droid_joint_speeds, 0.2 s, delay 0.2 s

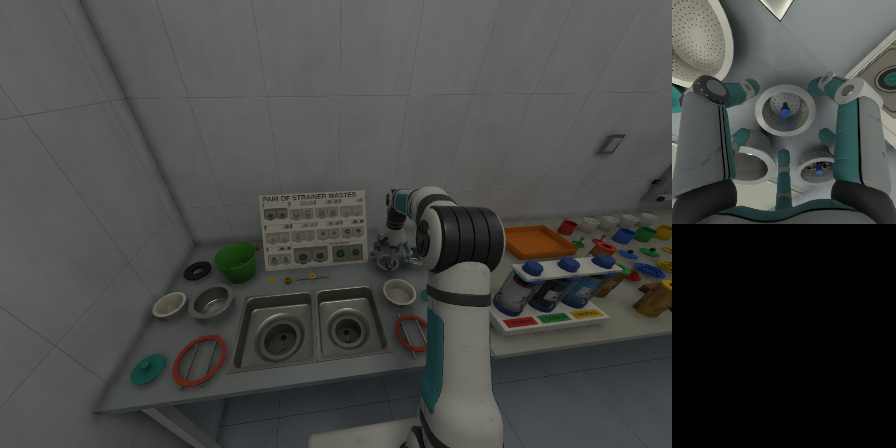R joints 11 31 85 0 64 4, 647 -112 917, 1 0 -100, 97 -26 1, 98, tips 0 -57 146, 54 -18 147, 33 46 147, -34 47 147, -54 -17 147. Torso joints 559. Base. Camera 30 175 1523, 81 -10 -57, -13 -99 0

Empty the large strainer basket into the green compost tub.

[0.00, 0.01, 0.00, 0.00, -0.01, 0.00, 0.38, 0.000, 0.000, 0.000, 0.000, 0.000, 0.000, 0.000, 0.000, 0.000, 0.000, 0.000, 0.000, 0.000, 0.000, 0.000, 0.090, 0.000, 0.000, 0.00]
